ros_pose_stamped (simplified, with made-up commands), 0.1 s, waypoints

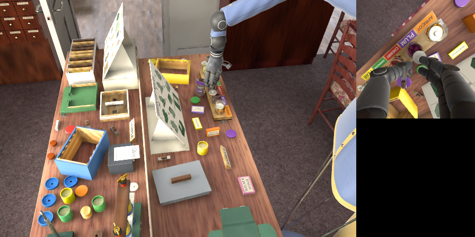R 682 -514 928, 0 -1 -100, 22 97 -1, 14, tips 0 -19 177, 15 17 178, -15 17 178. Base. Camera 380 728 1956, 26 -65 -72, -93 -38 0
pose: {position: {x: 0.6824, y: -0.5138, z: 0.9281}, orientation: {x: 0.112, y: 0.994, z: -0.003, w: 0.000}}
gripper: {position: 0.0145}
thumb: {thumb_x: 0.0000, thumb_y: -0.0195, thumb_z: 0.1768}
index: {index_x: 0.0152, index_y: 0.0175, index_z: 0.1782}
middle: {middle_x: -0.0152, middle_y: 0.0175, middle_z: 0.1781}
base: {forward: 0.0000, left: 0.0000, turn_left: 0.000}

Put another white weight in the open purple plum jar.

pose: {position: {x: 0.6837, y: -0.5052, z: 0.9272}, orientation: {x: -0.006, y: 1.000, z: -0.004, w: -0.001}}
gripper: {position: 0.0153}
thumb: {thumb_x: 0.0000, thumb_y: -0.0199, thumb_z: 0.1767}
index: {index_x: 0.0152, index_y: 0.0173, index_z: 0.1782}
middle: {middle_x: -0.0152, middle_y: 0.0173, middle_z: 0.1782}
base: {forward: 0.0004, left: -0.0007, turn_left: 0.000}
